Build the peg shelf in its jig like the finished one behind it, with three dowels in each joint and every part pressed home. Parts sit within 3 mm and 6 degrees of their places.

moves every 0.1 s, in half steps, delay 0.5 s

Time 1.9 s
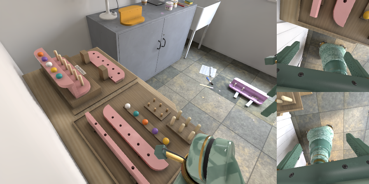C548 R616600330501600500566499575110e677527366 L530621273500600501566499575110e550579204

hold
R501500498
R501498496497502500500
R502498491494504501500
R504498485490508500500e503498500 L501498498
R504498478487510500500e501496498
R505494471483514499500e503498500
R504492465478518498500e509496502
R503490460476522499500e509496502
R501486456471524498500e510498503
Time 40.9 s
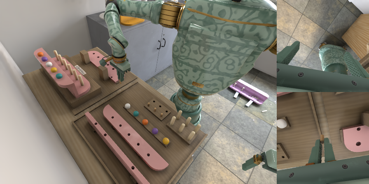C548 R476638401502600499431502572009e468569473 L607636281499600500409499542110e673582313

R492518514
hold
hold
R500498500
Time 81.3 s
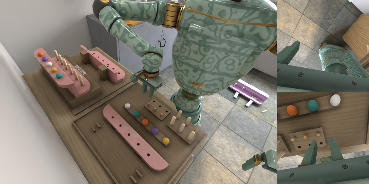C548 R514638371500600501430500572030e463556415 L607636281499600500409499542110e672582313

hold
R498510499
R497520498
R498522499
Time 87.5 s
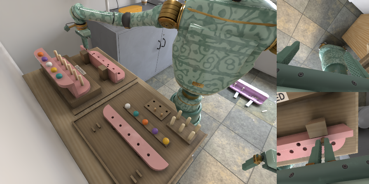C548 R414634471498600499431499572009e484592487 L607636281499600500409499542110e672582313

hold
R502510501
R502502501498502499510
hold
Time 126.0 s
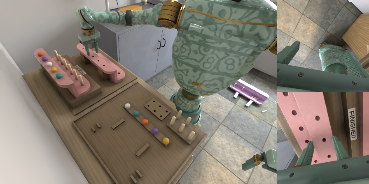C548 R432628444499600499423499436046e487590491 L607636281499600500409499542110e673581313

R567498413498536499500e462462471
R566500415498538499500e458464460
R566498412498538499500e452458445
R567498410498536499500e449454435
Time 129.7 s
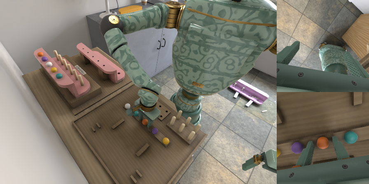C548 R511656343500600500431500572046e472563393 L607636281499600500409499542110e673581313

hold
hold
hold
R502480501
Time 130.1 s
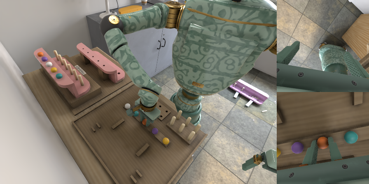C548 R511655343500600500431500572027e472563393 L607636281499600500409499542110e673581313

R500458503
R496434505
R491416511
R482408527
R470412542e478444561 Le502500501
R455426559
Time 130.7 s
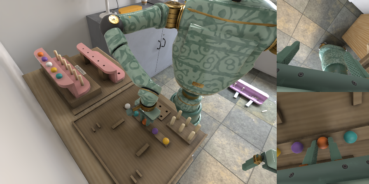C548 R511654343500600500431500572027e472563393 L607636281499600500409499542110e673581313

R446442570
R439462576
R435476581
R434488585e478536620
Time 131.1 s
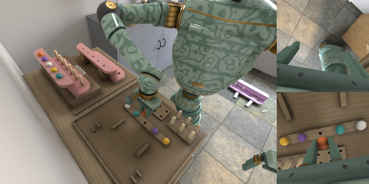C548 R508637346500600499431501572027e469552400 L607636281499600500409499542110e673581313

R432496589e488552620
R430500587e501548617
R431500586e509550613
R432500584
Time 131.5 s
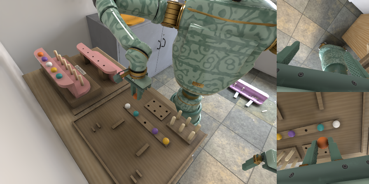C548 R497624360500600499431501572027e463547420 L607636281499600500409499542110e672581313

R430502587
R430502587
R430502587
R433502587
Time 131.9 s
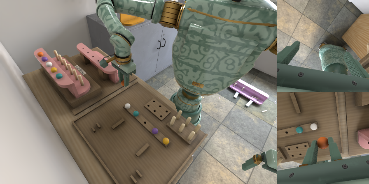C548 R482622378501600499431501572027e460556447 L607636281499600500409499542110e673581313

R433500587
R432500589e541534549
R430502587e538532542
R430502587e533526533
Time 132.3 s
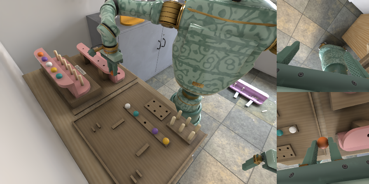C548 R467622396501600499431501572027e466568470 L607636281499600500409499542110e673581313

R430500587e528520526
R432500589e521520516
R432500589e514518508
R431502586e509512505
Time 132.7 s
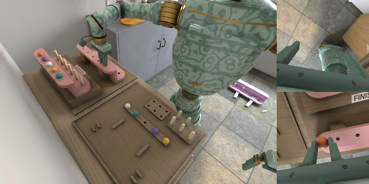C548 R453622414501600499431501572027e476576483 L607636281499600500409499542110e673581313

R430502587e503510500
R432504589e498512493
R433506587e490508487
R440506578e483504482
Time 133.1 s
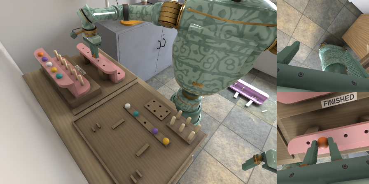C548 R437622433501600499431501572027e482582489 L607636281499600500409499542110e673582313

R447510568e483506479
R461514551
R476514532
R489508517
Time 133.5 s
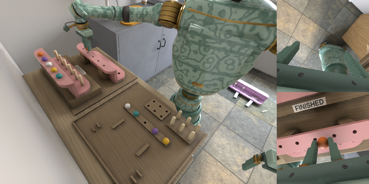C548 R422623451500600499431501572027e482585489 L607636281499600500409499542110e672582313

R498502506
hold
R500500500
R500502500
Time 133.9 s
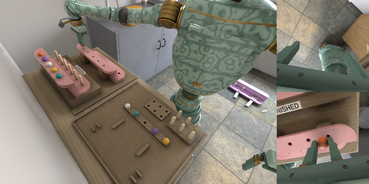C548 R411625465500600499431501572027e479585485 L607636281499600500409499542110e673581313

R500510500
R500520500
R500524500
R500524500
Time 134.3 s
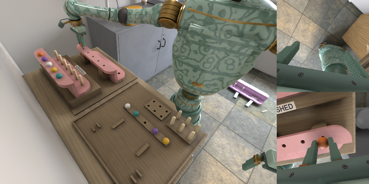C548 R410626467499600500431500572027e479586484 L607636281499600500409499542110e673581313

R500524500
R500520500
R502518501
hold
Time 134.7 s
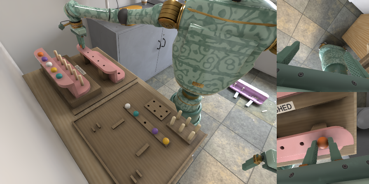C548 R409630467500600500431500572027e479586484 L607636281499600500409499542110e672581313

R502518501500500497500
hold
hold
R502510501e502512497
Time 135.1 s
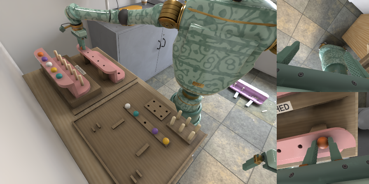C548 R409632467499600500431499572027e479587484 L608636281499600500409499542110e672581313

R502504501500500497512e504508498
hold
R502502501
hold
R500496500
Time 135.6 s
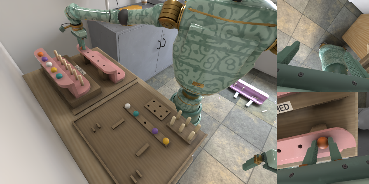C548 R409632467499600500431499572027e479587484 L608636281499600500409499542110e672582313

R500480500
R500462500500500500508
R504460498
R509468492
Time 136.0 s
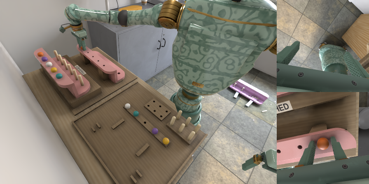C548 R409633467500600500431500572039e479588484 L607636281499600500409499542110e673581313

R521476476
R535484458500500500500e513506513
R550490438
R561494424
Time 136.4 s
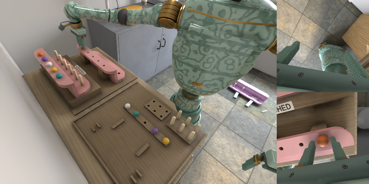C548 R409629467500600500431500572046e479586484 L607636281499600500409499542110e673581313

R569496417e515496517
R572498414e505496506
R572500414e499486504
R572500414498500499500e491486495
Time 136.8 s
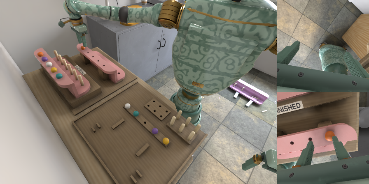C548 R414623462500600500431500572047e480585486 L607636281499600500409499542110e672581313

R572500414e484484488
R570498413e479480484
R572500414e473476476
R572500414e466472466
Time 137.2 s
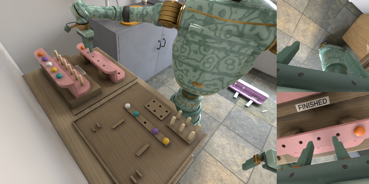C548 R428622444499600500431499572047e483584489 L607636281499600500409499542110e672581313

R570500413e462472458
R570498413e458466447
R571498411e455458435
R573500412
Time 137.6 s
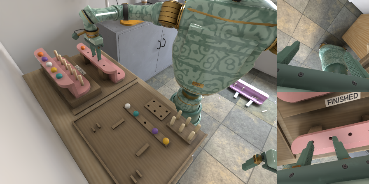C548 R444622426499600500431499572047e480580488 L607636281499600500409499542110e672581313

R572498414
R572498414
R570498413e469450393
R571498411e481448387
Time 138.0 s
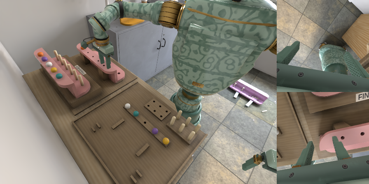C548 R459622407500600500431499572047e471573478 L607636281499600500409499542110e672581313

R572498414e490452386
R571498411
R571498411
R570500413
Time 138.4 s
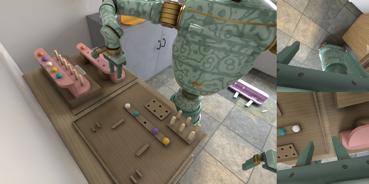C548 R475622388500600501431499572047e462563460 L607636281499600500409499542110e672581313

R572502414
R572506414
R569518414
R568532416
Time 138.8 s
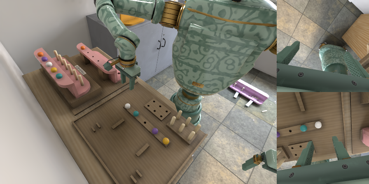C548 R490622370500600501431499572047e460552433 L607636281499600500409499542110e672581313

R560550425
R549568437
R535578454
R522578472
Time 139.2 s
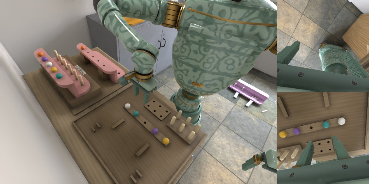C548 R506623351500600501431499572047e466548408 L607636281499600500409499542110e672581313

R508562486
R502544494
R500522497
R500508500
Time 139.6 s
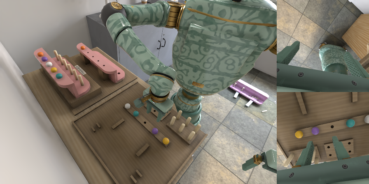C548 R519634335500600501431499572047e477554388 L607636281499600500409499542110e672581313

hold
hold
R499512502
R500524500
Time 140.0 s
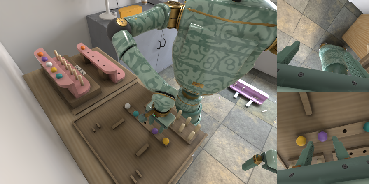C548 R522648331500600500431500572047e480563383 L607636281499600500409499542110e672581313

R498528499
R499526502
R500516500
R500506500
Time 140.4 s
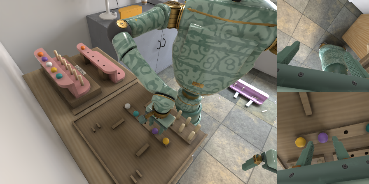C548 R522649331500600500431500572047e480564383 L607636281499600500409499542110e673581313

hold
R502498501500500500460
R502498501500500500460
R500500500500500500460
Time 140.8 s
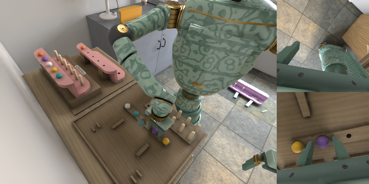C548 R522655331500600500431500572047e481567382 L607636281499600500409499542110e672581313

R499500502500500500490
R499500502500500500490
R500500500500500500490
hold
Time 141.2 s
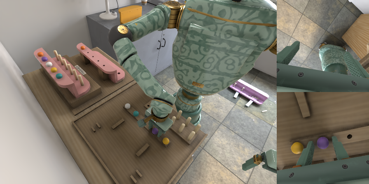C548 R522656331500600500431500572030e481568382 L607636281499600500409499542110e672581313

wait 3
R500480503
R500458503
R496434505
R492416514
R481408528
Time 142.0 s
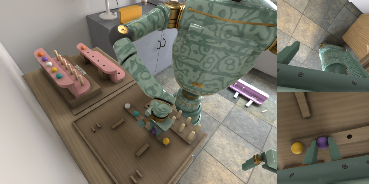C548 R522656331500600500431500572027e481568382 L607636281499600500409499542110e672581313

R467412543
R454426556
R446440570
R438460581
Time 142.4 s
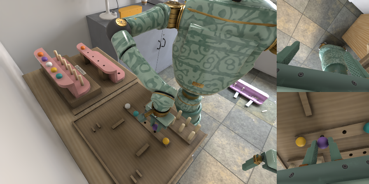C548 R521645332500600500431501572027e480563384 L607636281499600500409499542110e672581313

R432476584
R431488586
R431496586502500501500
R431500586
